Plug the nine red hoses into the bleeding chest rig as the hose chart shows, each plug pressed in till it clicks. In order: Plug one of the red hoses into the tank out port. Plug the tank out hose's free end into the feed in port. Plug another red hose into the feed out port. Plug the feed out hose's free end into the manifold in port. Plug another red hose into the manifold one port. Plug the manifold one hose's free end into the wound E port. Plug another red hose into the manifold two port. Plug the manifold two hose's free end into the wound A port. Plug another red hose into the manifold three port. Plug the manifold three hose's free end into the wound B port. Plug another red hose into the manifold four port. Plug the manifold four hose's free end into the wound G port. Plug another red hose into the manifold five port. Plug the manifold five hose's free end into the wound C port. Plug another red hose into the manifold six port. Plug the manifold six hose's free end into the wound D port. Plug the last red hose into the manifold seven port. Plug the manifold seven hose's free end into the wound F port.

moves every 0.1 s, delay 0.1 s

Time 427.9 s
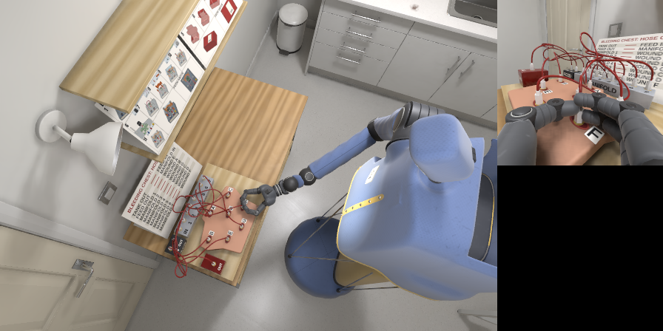C568 R487888353409511460460499592000t500488659i515499657m485513662e657854442

hold
hold
R500500499500500500500t500512492
R502500499t500504496i500506500m500492495
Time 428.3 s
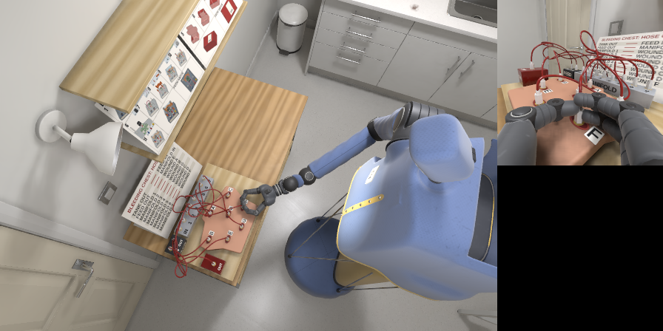C568 R487888353409512460460499591000t500488659i515499657m485513662e656853442

Rt500492500i500514501m500506497
Rt500483501i500527503m500513498
Rt500481502i500527504m500516499
Ri500524503m500511500
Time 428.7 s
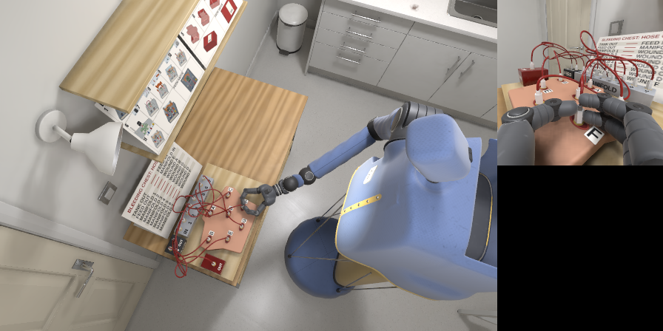C568 R487889353409512460459499591011t500481659i515511656m485518660e657853442

R503499501t500496500i500510501m500505500
R508498503i500501500m500501500
R519497507t500502499i500497500
R531496512t500501499
